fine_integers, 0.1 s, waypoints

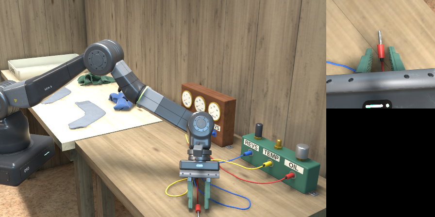R 795 -172 878, 9 -49 -87, -98 -19 0, 34. Base. Camera 923 -1043 1474, -24 91 -34, 97 26 0
79520,-17165,87780,21282,-17461,5637,3351,0,0,0

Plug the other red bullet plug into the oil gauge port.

79535,-17183,87603,21394,-17360,5698,0,28,11,9
